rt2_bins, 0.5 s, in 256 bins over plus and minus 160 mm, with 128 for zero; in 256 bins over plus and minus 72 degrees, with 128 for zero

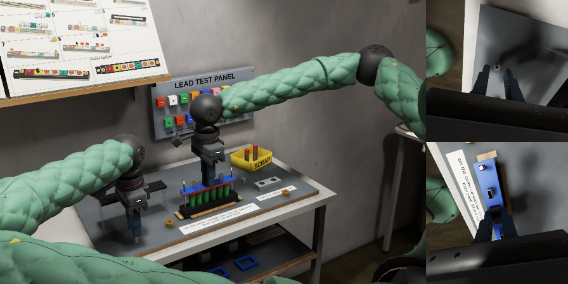R 747 -20 104, 0 0 -100, 98 -18 0, 18. L 747 224 56, 0 0 -100, 98 -18 0, 27. Camera -71 626 656, 72 -58 -39, -64 -77 -3

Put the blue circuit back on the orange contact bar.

0 128 128 128 128 128 128 179 127 129 117 128 128 128 191
